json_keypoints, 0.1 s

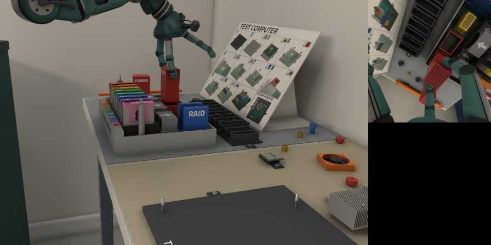R 406 -244 143, 12 -13 -98, -65 74 -18, 111, tips 0 -116 131, 32 19 156, -33 19 156. Base. Camera -569 -655 331, 88 35 -32, 37 -93 3
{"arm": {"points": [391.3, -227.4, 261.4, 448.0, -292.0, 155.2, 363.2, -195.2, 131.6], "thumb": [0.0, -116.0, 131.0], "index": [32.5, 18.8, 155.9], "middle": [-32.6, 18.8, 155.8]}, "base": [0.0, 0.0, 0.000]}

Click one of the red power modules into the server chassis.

{"arm": {"points": [389.9, -227.6, 257.4, 441.8, -286.5, 149.7, 366.6, -200.7, 128.9], "thumb": [0.0, -116.3, 131.7], "index": [15.0, 9.1, 150.9], "middle": [-15.1, 9.1, 150.8]}}
